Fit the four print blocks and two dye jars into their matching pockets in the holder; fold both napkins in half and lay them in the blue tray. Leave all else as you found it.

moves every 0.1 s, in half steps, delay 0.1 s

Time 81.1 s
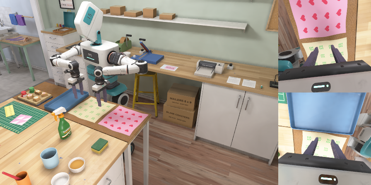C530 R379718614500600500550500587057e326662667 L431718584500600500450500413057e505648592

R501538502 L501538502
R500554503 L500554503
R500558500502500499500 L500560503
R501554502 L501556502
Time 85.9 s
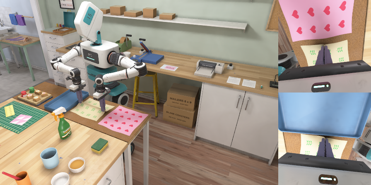C530 R380729616500600500553500585003e326666668 L430729583500600500447500415003e505650591

R504412507503510500500 L494412492500510500500
R502412512502510499500e499434498 L491412492500510500500e497490497
R496416514500510500500e492420506 L485416495500512500500e482476491
R491430521500514500500e488428513 L472432495502516499500e469460485
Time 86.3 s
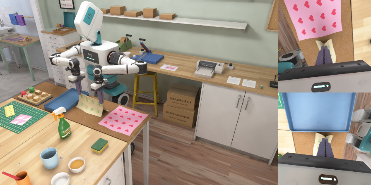C530 R381710618501600500559500581003e325652668 L429710582499600500441499419003e503646591

R491450529501522502500e485452516 L461450491500522497500
R496470532501530502500 L456470488499530498500
R506482532500536500500 L453482482500534500500
R512488532502538499500 L452490481500536500500
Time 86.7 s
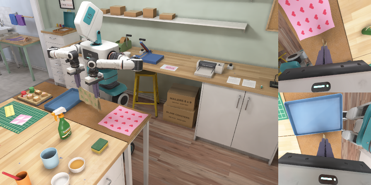C530 R380700625500600500575500566003e322645671 L419700579500600500425500434003e493639586

R513492531502538499500 L449492486500538500500
R512494529500538500500 L446494489498538501500
R511494528500538500500 L443494491498538501500
R512496527502538499500 L439496494498538501500
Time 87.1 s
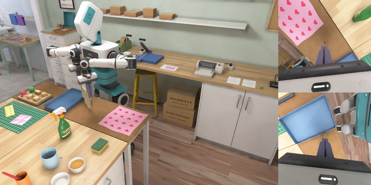C530 R382698630500600499589500545003e321643672 L409698577500600500411500455003e482635583

R512498524503538500500 L436498496500538500500e443482491
R511500522501536502500 L436500499500538500500
R511500519500536500500 L434498503498538501500
R511500517500538500500 L433498507500536503500
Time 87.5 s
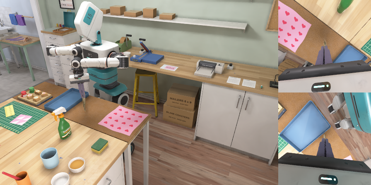C530 R385698635500600500598500518003e320641673 L395698576501600500402501483003e468632581

R512500514502538499500 L434500509500536503500
R512500511502538499500 L434500512500538500500
R509498508500538500500 L434500515500538500500
R510498505500538500500 L433500517498538501500
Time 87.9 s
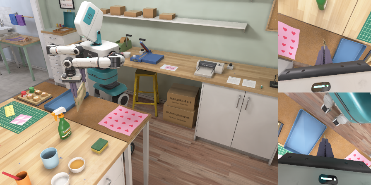C530 R387698638500600500599500489003e321639673 L380697579501600501401501511003e453632581

R510500502500538500500 L435500519498536501500
R510500499500534500500 L440498519500534503500
R507500499500530500500 L449500520500530503500
R504500499500522500500 L463500515498522501500
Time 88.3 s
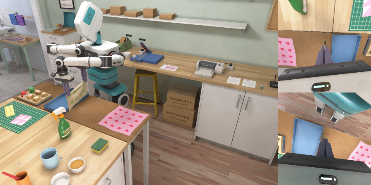C530 R389697638500600500592500461003e323637672 L366697584500600500408500539003e441632583

R503500497500514500500 L475500511500514500500
L488500505
R500500500500502500500 L496500501498502501500
hold
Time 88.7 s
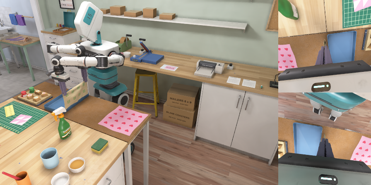C530 R390697638500600500589500455003e323637672 L362697585500600500411500545003e437633584

hold
hold
hold
R498516501 L497516500
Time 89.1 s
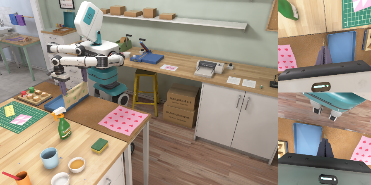C530 R390697638500600500589500455003e323637672 L362697585500600500411500545003e438632584

R494534502500502500500 L491534502
R484546506 L481548508502502499500
R473550512 L471550512
R459546519 L457546521e458514512
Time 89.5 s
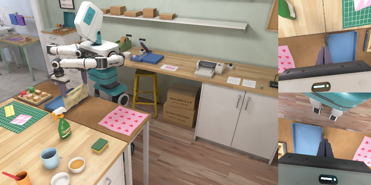C530 R387705639500600500589500454003e319642673 L360705586500600500411500546003e433637584

R450540527 L448540526
R445534531 L444534530498500501500
R444534530 L444534530
R445534528 L445534528
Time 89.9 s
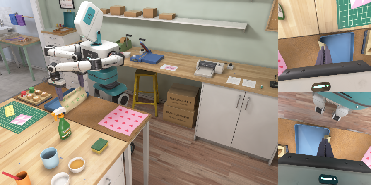C530 R375714645500600499589500454003e309647682 L347714593500600500411500546003e421640589

R448538528 L447538527
R454540526 L453540525
R457542524 L458544522
R462544520 L462544520
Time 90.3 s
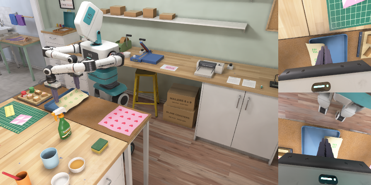C530 R366722650500600500589500454003e301652692 L338722598500600500411500546003e411646595

R464546520 L463546518
R467542517 L467542517
R470536515 L470536515
R475528514 L473528512
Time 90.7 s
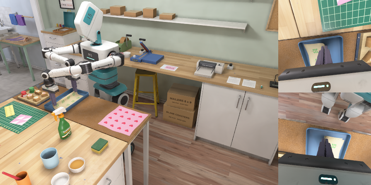C530 R358731654500600500589500454003e297657700 L330731602500600500411500546003e403652601

R479522513 L478522511
R481516511 L482516510
R484514509 L484514509
R491508505
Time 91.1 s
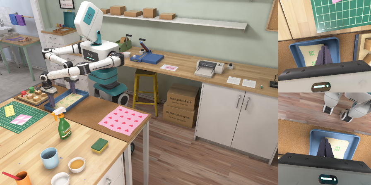C530 R353736657500600500589500454003e295659705 L326736604500600500411500546003e399656606

R497504503 L496502501
hold
L500500500
R500500500500500500527 L500500500500500500527
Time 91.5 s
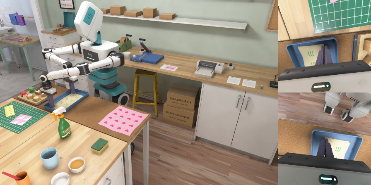C530 R352737657500600500589500454003e295659705 L325737605500600500411500546003e399656606

R500498500
R500496500 L500498500
L500496500
R500498500 L500496500
R500496500 L500496500
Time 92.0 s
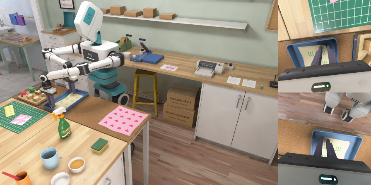C530 R352736657500600500589500454030e295659705 L325736604500600500411500546030e399656606

hold
R499498498 L500498500
hold
hold
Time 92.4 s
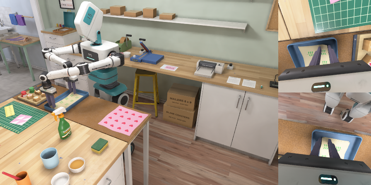C530 R352736657500600500589500454030e295659705 L325735604500600500411500546030e399656606

hold
R500484500 L500484500
R500466500 L500464500500498500500
R502444499502498499500 L502440499
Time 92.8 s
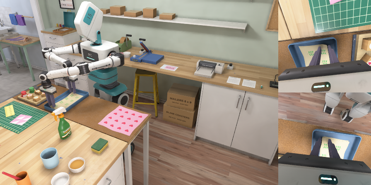C530 R352731657500600500589500454030e295657706 L325730604500600500411500545030e399654606

R503434497502494499500 L509426495500494500500
R510436484500486500500 L537436479500484500500
R515450469501478502500 L567456461502476499500
R524466454501470502500e524474451 L583474450502472499500
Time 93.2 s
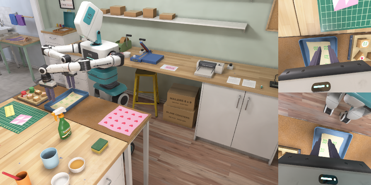C530 R354719654500600500593500463030e297650702 L332719600500600500407500536030e407645598

R527478445500468500527 L588482446500470500527
R527484451500466500500 L589486448500468500500
R522486455500466500500 L591486449502468499500
R521486456500468500500 L592486448502468499500
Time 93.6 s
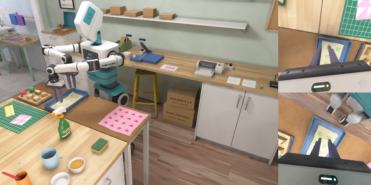C530 R360715642500600501600500491053e302647691 L354715587499600500401499510038e427640586

R523486456500468500500 L591488446502466499500
R523486456499466498500 L589486448502466499500e584484478
R522488455499468498500 L588486449500468497500
R519488460498472501500 L579486454500472497500
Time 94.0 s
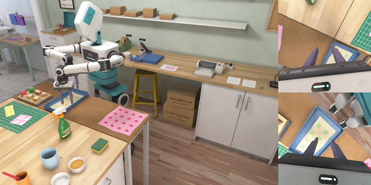C530 R365712633500600501599499512057e308647683 L371712577499600500401499488057e446637580

R517490467498476501500 L568490460500476497500
R512492474500482500500 L551494470500482500500
R507496484499488498500 L530494480500488500500
R503498492 L515496490
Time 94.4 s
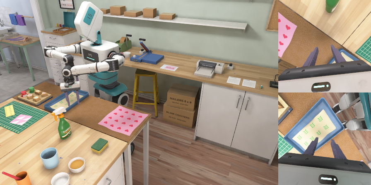C530 R367710628500600501596500527057e312646679 L382710570499600500404499474057e457637579

L506500498500498497500
R500500500500500500500
hold
hold
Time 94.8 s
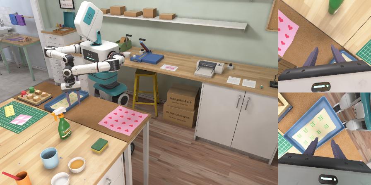C530 R367710628500600500596500527057e313646679 L383710570500600500404500473057e458637579

B500500506
B501500516
B501500528
R502500499 B502500539
L502500499 B502500549
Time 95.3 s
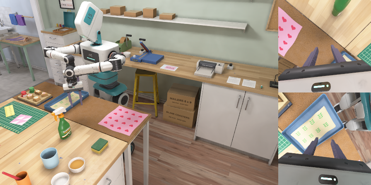C530 R373710623500600500594500534057e314646670 L393710567500600500406500466057e467637582

R502500499 B502500558
L502500499 B502500566
B503500571
B503500575
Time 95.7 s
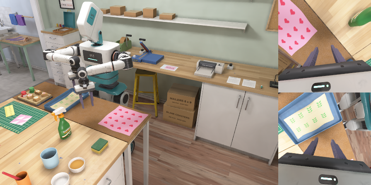C530 R387710615500600501587500549057e322646649 L416710563500600500413500451057e489637592

L500500500 B503501577
B503501578
B504500576
B503500573
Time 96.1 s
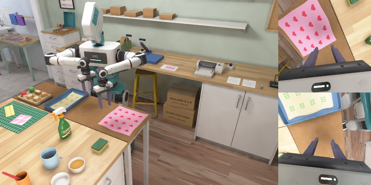C530 R407710608500600501573500568057e337646626 L448710565500600500427500432057e512637609

B503500568
B502500562
B502500554
B502500544
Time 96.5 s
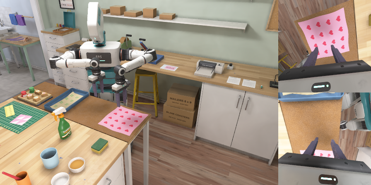C530 R427710606500600501556500583057e352646610 L477710572500600500444500417057e528637627

L498500500 B502500533
B501500522
R498500500 L498500500 B500500511
L498498500
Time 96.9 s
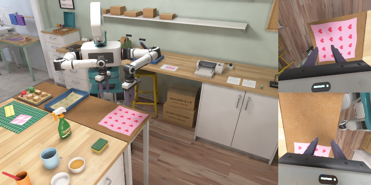C530 R434710607500600500550500586057e359646605 L486710576500600500450500413057e532637635

hold
L498500498
R500500500
hold
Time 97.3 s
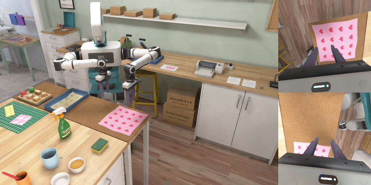C530 R434710607500600500550500586057e359646605 L485710576500600500450500414057e532637635

hold
R505508486 L505508488
R510518473 L512518473
R517530457 L517530455
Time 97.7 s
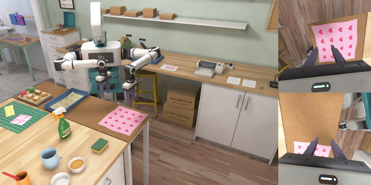C530 R435712604500600500550500586057e360647605 L486712574500600500450500414057e531638633

R522538445 L520536445
R522542437 L524542439
R524542435 L524542435
R524542435 L524542435
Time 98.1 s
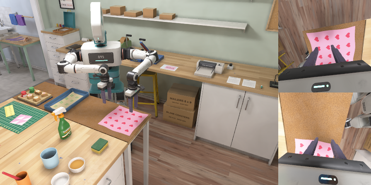C530 R440721591500600501550499586057e366652605 L491721561500600501450501413057e525644627

R524542437 L524542437
R519540449 L519542449
R514540463 L514540463
R509538479 L508538476
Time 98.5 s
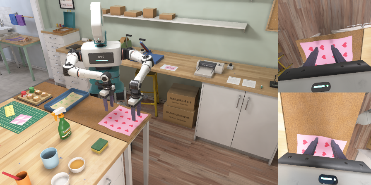C530 R444730580499600501550499586057e374658606 L495730550500600501450501414057e516651621

R505538490 L505538488
R500534496 L502534496
R500530498 L500528500
R500516500 L500516500
